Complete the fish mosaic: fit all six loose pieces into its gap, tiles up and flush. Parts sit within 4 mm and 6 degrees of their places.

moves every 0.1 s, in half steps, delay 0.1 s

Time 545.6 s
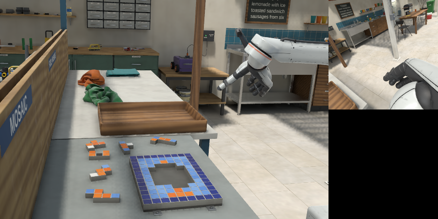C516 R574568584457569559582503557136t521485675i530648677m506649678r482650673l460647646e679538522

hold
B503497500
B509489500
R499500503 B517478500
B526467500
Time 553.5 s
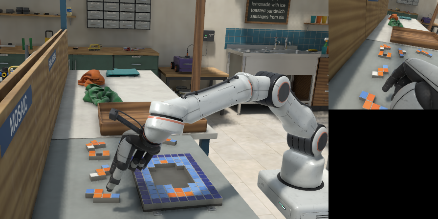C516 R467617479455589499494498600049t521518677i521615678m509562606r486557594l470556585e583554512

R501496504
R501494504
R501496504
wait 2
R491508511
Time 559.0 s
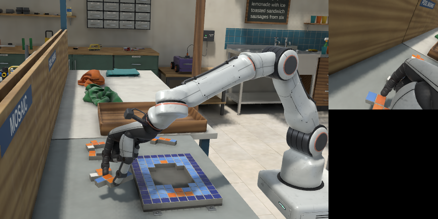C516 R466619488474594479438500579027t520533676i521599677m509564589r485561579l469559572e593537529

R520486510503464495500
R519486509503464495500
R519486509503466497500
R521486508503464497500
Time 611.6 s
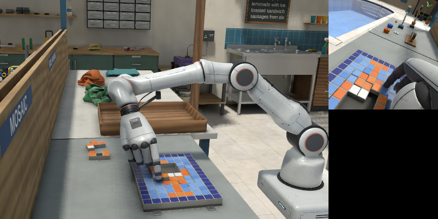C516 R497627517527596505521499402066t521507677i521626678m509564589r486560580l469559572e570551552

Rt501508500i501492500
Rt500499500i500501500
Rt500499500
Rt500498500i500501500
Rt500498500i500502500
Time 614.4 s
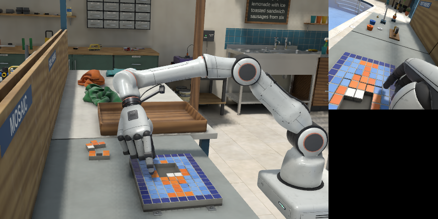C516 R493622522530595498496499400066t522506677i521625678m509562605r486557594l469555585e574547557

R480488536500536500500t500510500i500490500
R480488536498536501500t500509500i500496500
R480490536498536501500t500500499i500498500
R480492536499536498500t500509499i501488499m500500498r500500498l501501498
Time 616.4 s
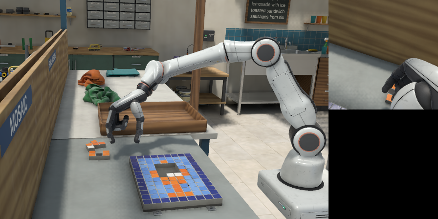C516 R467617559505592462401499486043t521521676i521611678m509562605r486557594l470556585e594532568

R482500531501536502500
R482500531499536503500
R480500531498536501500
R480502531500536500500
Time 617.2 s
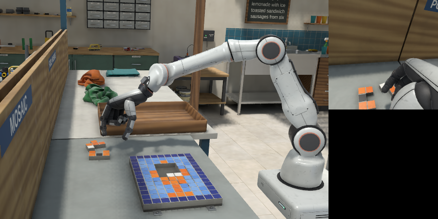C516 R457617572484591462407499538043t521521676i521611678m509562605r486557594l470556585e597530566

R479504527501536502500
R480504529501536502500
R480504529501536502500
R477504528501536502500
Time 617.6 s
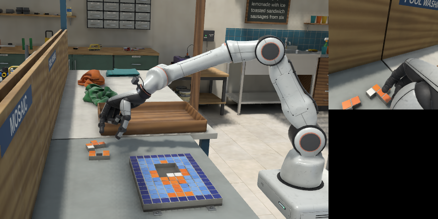C516 R451618580472590467423499564043t521521676i521611678m509562605r486557594l470556585e595530565

R477504526501536502500
R477506526501536502500
R479508526503536501500
R483510518503530501500
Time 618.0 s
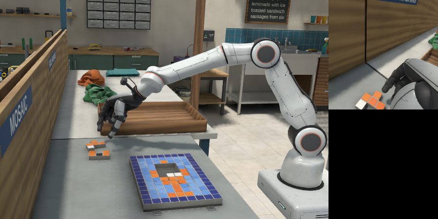C516 R446619586463589474443500582043t521521676i521611678m509562605r486557594l470556585e591533564

R487508511503522501500
R493506504
hold
hold
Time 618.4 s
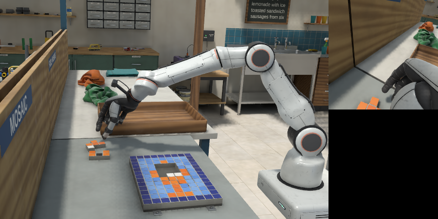C516 R442622589459589482457499590043t521521676i521611678m509562605r486557594l470556585e586536563

hold
R485512500500502500500
R468526499
R470536499
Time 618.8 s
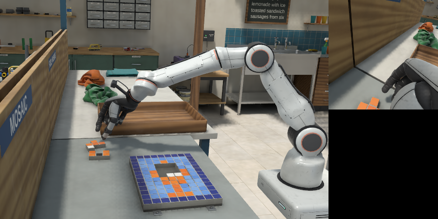C516 R441622590459589482458499591043t521521676i521611678m509562605r486557594l470556585e585537563

R484532501501500502500
R494530500
R500528500
R502524499
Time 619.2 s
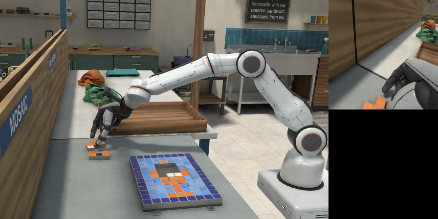C516 R436630590459589482458499591043t521521676i521611678m509562605r486557594l470556585e579542563

R502514499
R502506499
hold
hold
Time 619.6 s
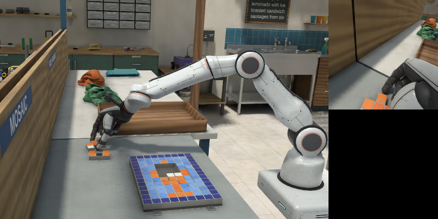C516 R436634589458589482458499591043t522522676i521611678m509562605r486557594l470556585e578543563

R502496499t499500501
R502490499
R502488499
hold
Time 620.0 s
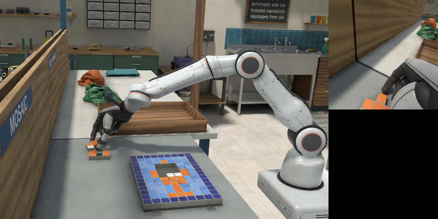C516 R436633589459589482458499591043t521522677i521611678m509562605r486557594l470556585e578542563

hold
Rt500502499i500498500
Rt500505499i500496500l500500499
Rt500503500i500498500l501500500
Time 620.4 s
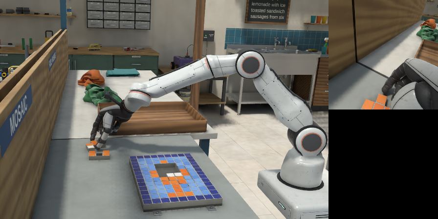C516 R436632589458589482458498591042t521522677i521611678m509562605r486557594l470556585e579542563

Rt500505500i500495500
Rt500504500i500495500
Rt500505500i500495500
Rt500504500i500495500
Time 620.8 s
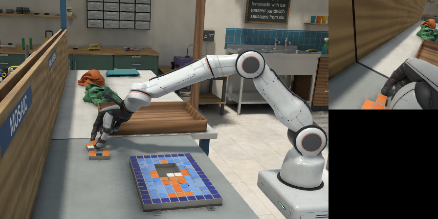C516 R436632589458589482458498591034t521528677i521605678m509562605r486557594l470556585e579542563

Rt500504500i500495500
Rt500504500i500495500
Rt500504499i500495499
Rt501515497i502485497m500500497r500500497l500500497
Rt502525494i503475494m500499495r500500496l500500496
Rt502528493i503473492r500500496l501500496
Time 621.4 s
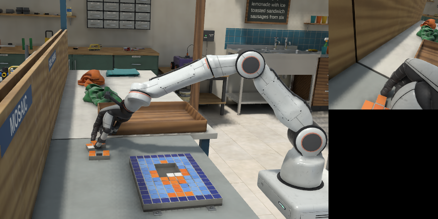C516 R436632589458589482458498591027t521532676i522600678m509562604r486557593l470556584e579542563

Rt502529492i503472492m500500495r500500496l501501496
Ri504472492m500500495r500500496
Rm500500496r500501496l501501497
Rm500500496r500501496l500501497
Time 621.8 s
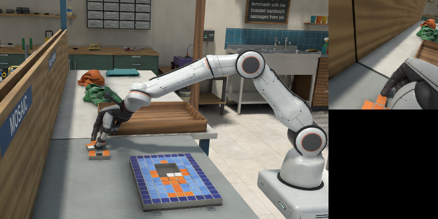C516 R436632589458589482458498591025t521533676i521599678m509561598r486557588l470556579e579542563

R502496499m500500496r500501496l500501497
R505482496m500500496r499501496l500501497
R512462492t503529493m500501497l500501497
R532446475501504502500m500502498r499502498
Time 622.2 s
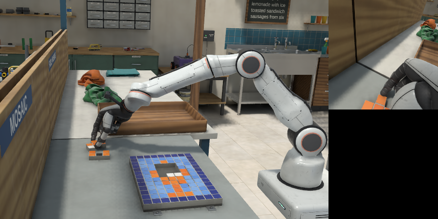C516 R436631589458589482458498591025t521533676i522599678m509561592r486558582l470558575e579542563

R551444457501506504500
R565450446501506504500m500502498r500502499l500501499
R570462442501506502500
R573472439501506502500
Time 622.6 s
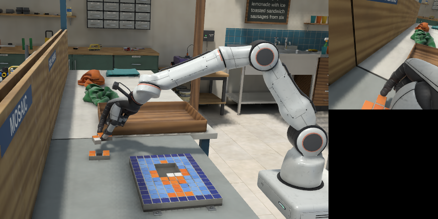C516 R446620581455588484461497592026t521533676i522599678m509564590r486560580l469559573e590533559

R575480437501506502500
R576484436501506502500
R575488437503504501500
R575492437501504502500
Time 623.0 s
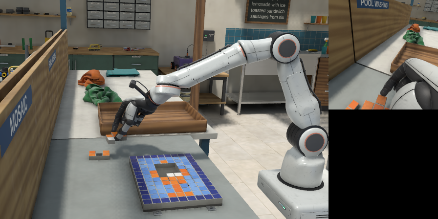C516 R462615568452587488466495594027t521533676i522599678m509564589r486560580l469560572e605526554

R576494436501506502500
R576496436501506502500
R575500437501506502500
R576504436501506502500
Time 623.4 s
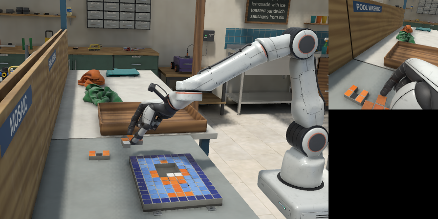C516 R478613554449585491471492595027t521533676i522599678m509564589r486560580l469560572e617522552

R576506436500506500500
R575510437500504500500
R573516437501504502500
R573524437501506502500
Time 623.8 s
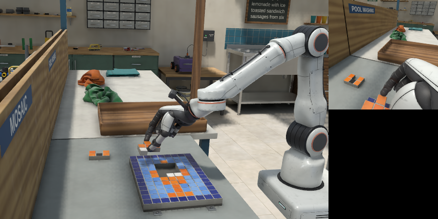C516 R494614541446584495475490596027t521533676i522599678m509564589r486560580l469560572e626520552

R567528441501506502500
R548530458
R527530479499502498500
R511518495
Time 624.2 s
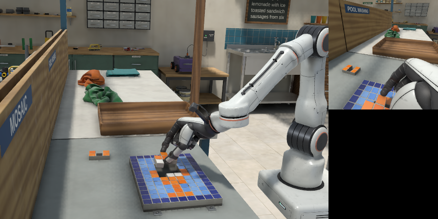C516 R508620529444583498480488597027t521533676i522599678m509564589r486560580l469560572e628520550

R504506499499500498500
hold
hold
R505504496499500498500
R508510491
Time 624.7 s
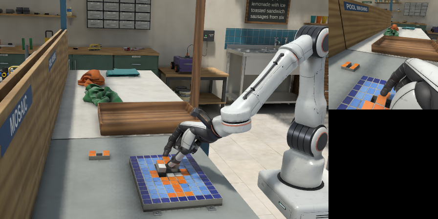C516 R509622528445583499480488597027t521533676i522599678m509564589r486560580l469560572e627520549

R505512494499500498500
R502512499
R502506499
R504502499
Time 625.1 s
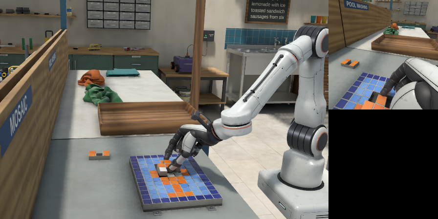C516 R510624527446584499480489597027t521533676i522599678m509564589r486560580l469560572e626520548

R508498498
R510498497
R504500499497502497500
R497502503495502491500
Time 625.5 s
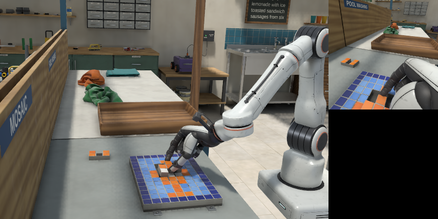C516 R511625526446584499480489597027t521533676i522599678m509564589r486560580l469560572e626520548

R495504506495500489500
R495504506492498488500
R495504506492500488500
R495504506493500490500
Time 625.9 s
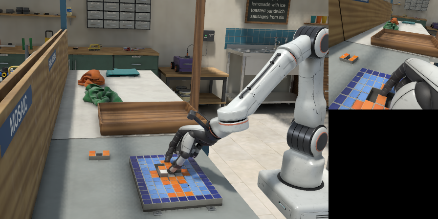C516 R511626526452588495480495598027t522534677i522599678m509564589r486560580l469560572e626520548

hold
hold
R501502502
hold
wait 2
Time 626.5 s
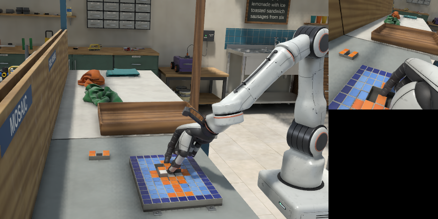C516 R510627526456590492480499598027t522534677i522599678m509564589r486560580l469560572e625520549

R501500502t502522495i502479495r500501499
Rt501507499i501493499r500500499
Rt500499500i500501500r500499500
Rt500499500
Rt500498500i500501500
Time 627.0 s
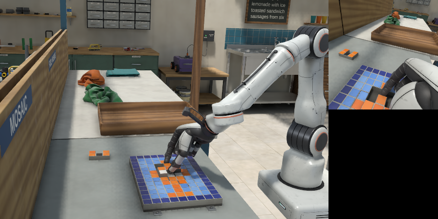C516 R510627527456590492480499598029t522532677i522602678m509564589r486560580l469560572e626520549

Rt500497500i501501500r500501500
Rt499493500i500505500m500499503r500500502l500499502
Rt499487500i500509500m500499508r500498506
Rt499487500m500499508r500499504l501497507
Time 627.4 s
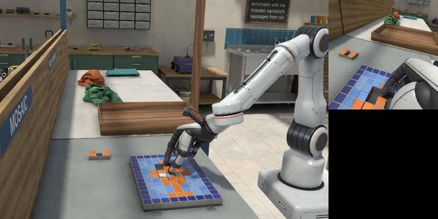C516 R510627527456590492480499598034t522529676i522605678m509564591r486560581l468559573e625520549

Rt499490500m499500509r500498509l502496506
Rt499494500m499499508l501498507
Rt498497500m500499507r500499506l501500505
hold
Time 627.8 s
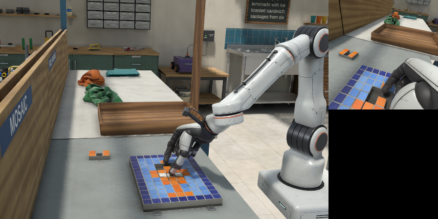C516 R510627527456590492480499598047t522518676i522611678m508562603r486557591l470555581e625520549

Rt498500500r500500502l500500502
hold
Rt498501500
Rt498502500
R499498503t498503500
R494488508501492497500t498503500
R487474512502482493500t498499500i499504500
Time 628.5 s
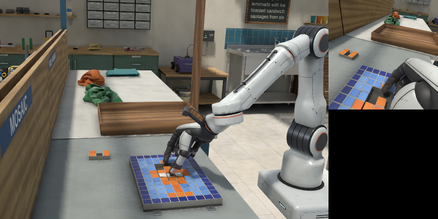C516 R510627527456590492480499598046t521519677i522611678m509562605r486557593l469555584e625520549

R472466525503474491500t500492500i499510500
R457468537503468491500t501489500i500512500
R448474541505466490500
R448480541506466492500t501496500
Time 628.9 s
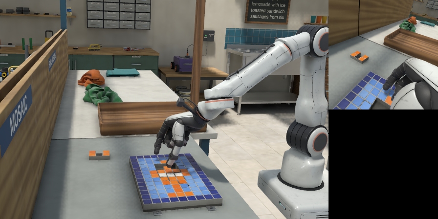C516 R504621531464592486462499592057t520513677i521620678m509562605r486557593l469555584e629520552

R448484541504466492500
R446486542505464494500i500501500
R444490543505464496500
R444492543504464499500
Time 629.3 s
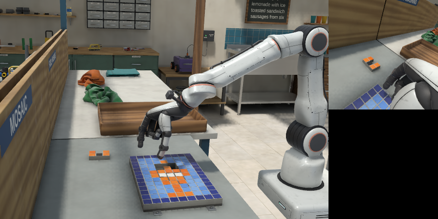C516 R491618540477595481436500576063t521509677i522624678m509562605r486557593l469555584e626520554

R444492543502464499500
R446494542503464501500
R450496541501468502500
R455496537499472503500
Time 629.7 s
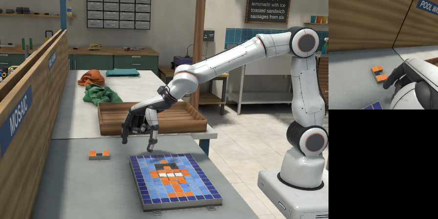C516 R479617549485596477417500556063t521509677i522624678m509562605r486557593l469555584e618521555

R456496535497472505500
R458498532495472506500
R458500532495474504500
R456500533495474504500
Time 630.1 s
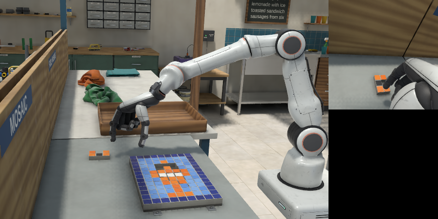C516 R470617556489596473407499537063t521509677i522624678m509562605r486557593l469555584e610524559

R456502533493472504500
R452504534490470503500
R448504535489466504500
R446506536487466504500
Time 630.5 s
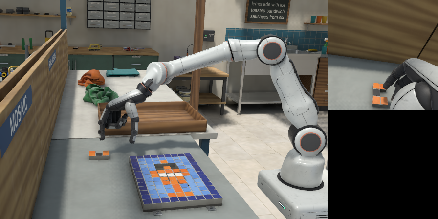C516 R459617563495594466401500515063t521509677i522624678m509562605r486557593l469555584e597530564

R444510536486466502500
R449514531486468502500
R461516516488476502500
R476514505492484500500
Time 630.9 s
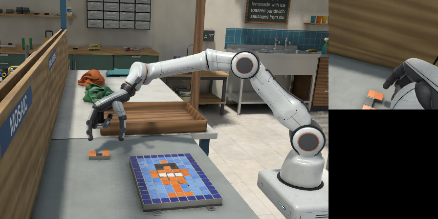C516 R448620570503591458401499489063t521509677i522624678m509562605r486557593l469555584e578544574

R492508500
R500502500
hold
hold
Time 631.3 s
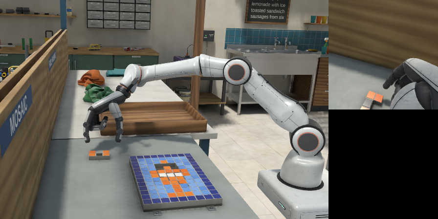C516 R446622570506590456401499485063t521509677i522624678m509562605r486557593l469555584e573551577

R502498499498500501500
R501498497
R498510486
R491524471
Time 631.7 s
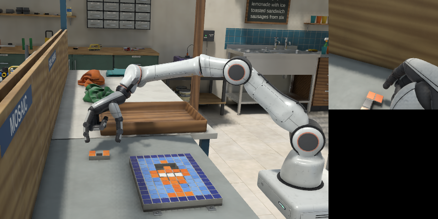C516 R446622570505589456401498485063t521509677i521624678m509562605r486557593l469555584e573551578

R490534469
R495534478
R499532490
R501530497
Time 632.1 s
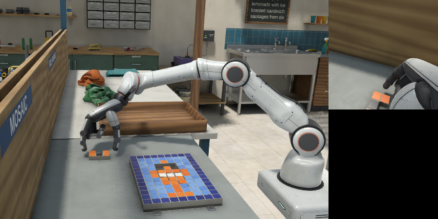C516 R444629565506589456401499484063t521509677i522624678m509562605r486557593l469555584e571553576

R502524499
R502518499
R502510499
hold
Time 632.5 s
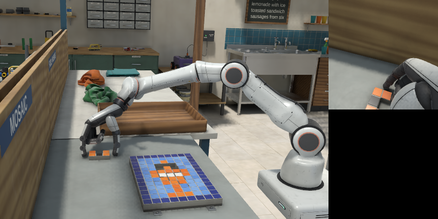C516 R444634565506589456401499485063t522509677i522624678m509562605r486557593l469555584e570554576

hold
R503496497
R504488499t499502500i500498500
R502488499t499504500
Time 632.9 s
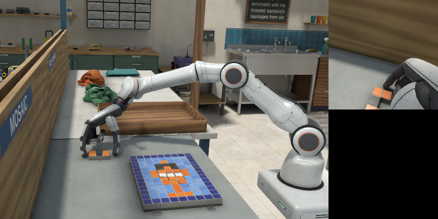C516 R444633564506589456401499484063t522509677i522624678m509562605r486557593l469555584e569555576

Rt500510500i500492500m500500497r499501498l501500498
Rt500501500i500499500m500500501r499500500l501500500
Rt500497500m500500501r500500501
hold
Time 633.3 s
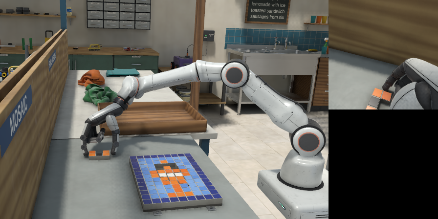C516 R444632565506589456401498485055t521514677i522620678m509562605r486557593l470556584e570554576

Rt500505500i500496500l500500501
Rt500505500i500496500
Rt500505500i500496500
Rt500504500i500496500
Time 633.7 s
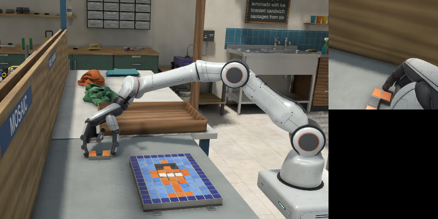C516 R444632565505589456401498485052t521516677i522618678m509562605r486557594l470555585e570554576

Rt500504500i500496500
Rt500504500i500495500
hold
Rt501514499i501485499m500500497r500500497l501501497
Rt501525496i502475496m500499495r500500496l501501496
Rt502529495i503472495r500500496
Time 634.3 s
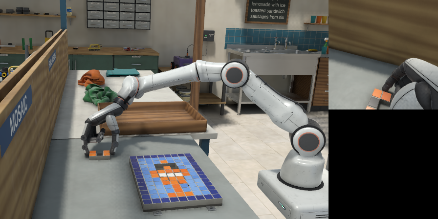C516 R444632565505589456401498485047t521519677i521614678m509562604r486557593l470556584e570554576

Rt502531495i503470495m500500495r500500496l501501496
Rm500500495r500500496
Rm500500496r500500496l500501497
Rm500500496r500501496l500500497
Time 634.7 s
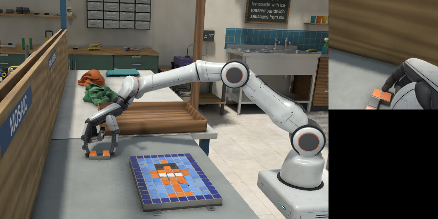C516 R444632565505589456401498485045t521520677i522612678m509562597r486557587l470557579e570554576

Rm500500496r500501496l500501497
R506486498m500500496r499501496l500501497
R510468497m500501497r499501497l500501497
R526448488502500499500
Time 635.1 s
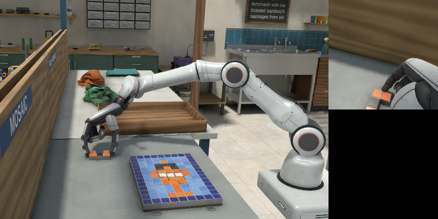C516 R444632564506589456401499485045t521520677i522612678m509561592r486558582l470558575e570553576

R549434476503498497500m500502498r500502498l500501498
R572434463505498496500
R585448457507498496500
R593464454506496494500
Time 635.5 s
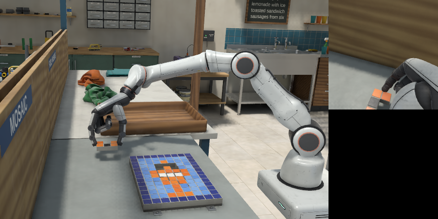C516 R451621561506590457401499484046t521520677i522612678m509563590r486560580l469559572e580542572

R594476454505496494500
R598484452505496494500
R598490451505496494500
R596498451505496494500
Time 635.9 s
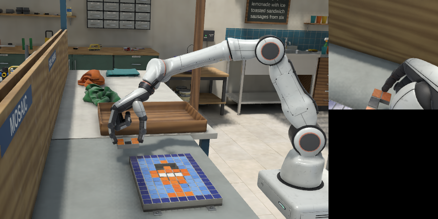C516 R471614552509592461401502484046t521520677i522612678m509564589r486560580l469560572e599529565

R598506451504496492500
R596514453504496492500
R594524454505496494500
R578532461505496494500
